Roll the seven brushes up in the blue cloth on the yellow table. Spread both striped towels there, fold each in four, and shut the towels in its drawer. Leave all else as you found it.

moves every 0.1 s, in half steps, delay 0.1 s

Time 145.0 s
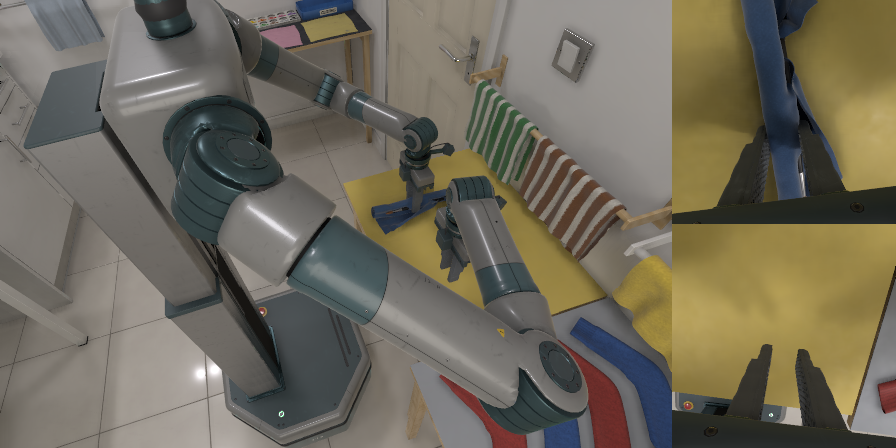C550 R551698369500600500529500404027e547622285 L541718442500600500528500404031e479648500

hold
hold
hold
hold
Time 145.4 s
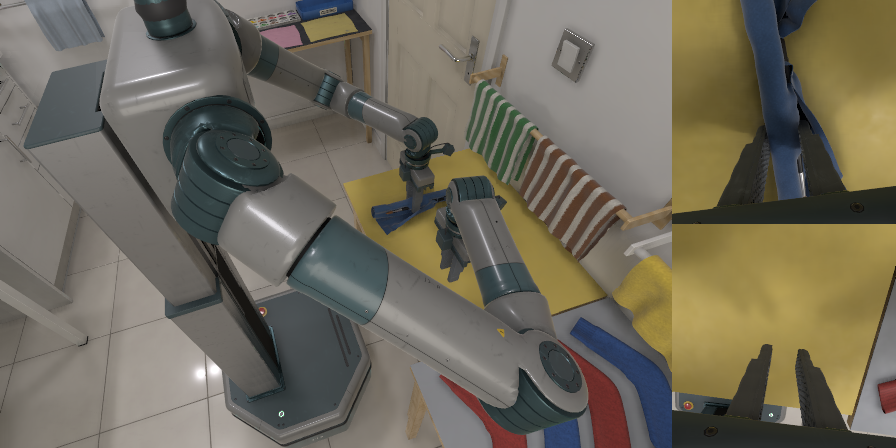C550 R551698369500600500529500404027e547622285 L541718442500600500528500404031e479648500

hold
hold
L498498499
hold
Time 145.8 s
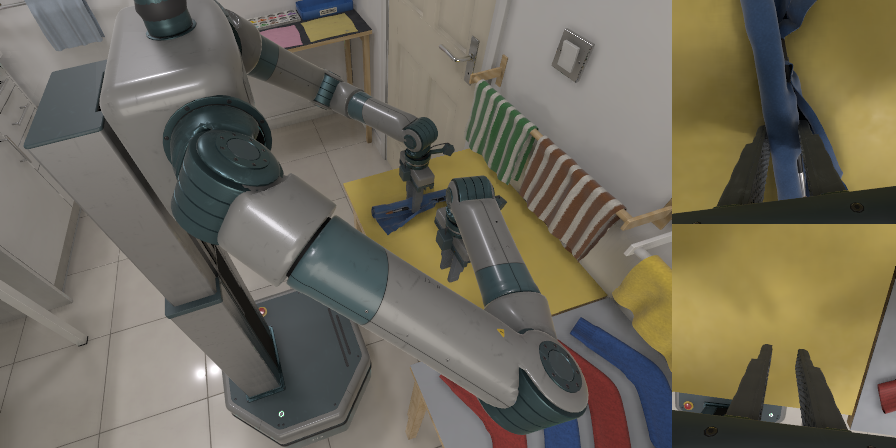C550 R551698369500600500529500404027e547622285 L541718442500600500528500404031e479648500

hold
hold
hold
hold
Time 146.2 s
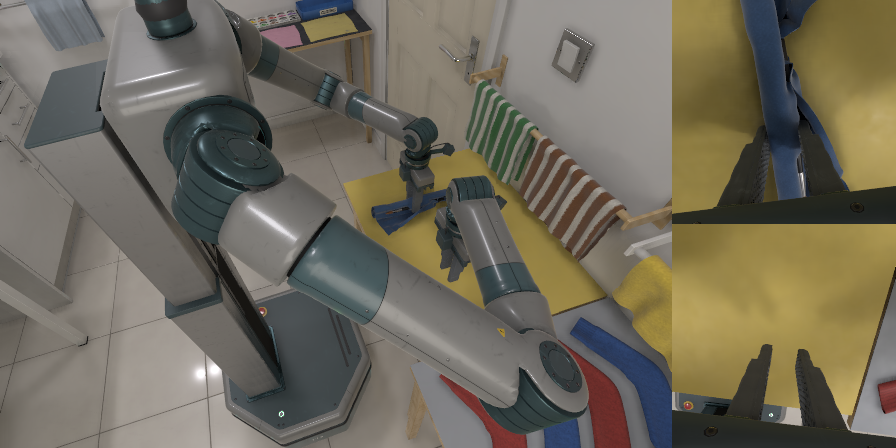C550 R551698369500600500529500404027e547622285 L541718442500600500528500404031e479648500

hold
hold
hold
L498500501
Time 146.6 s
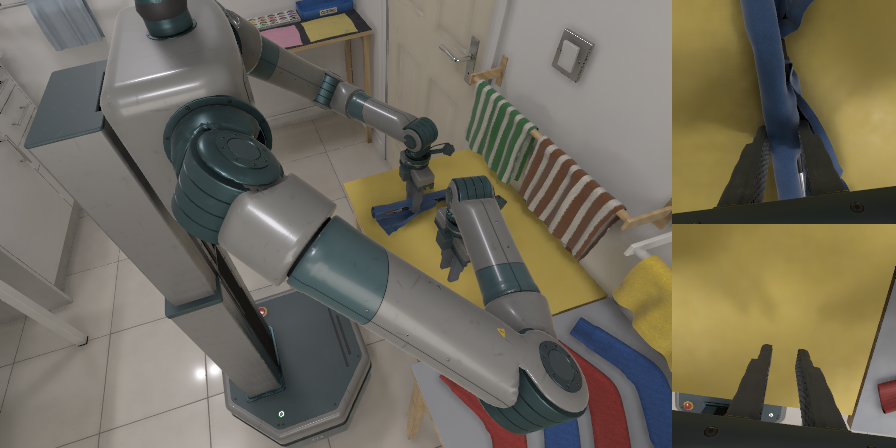C550 R551698369500600500529500404027e547622285 L541718442500600500528500404031e479648500

L498502501
hold
L498500501500500500515
L498500501500500500506
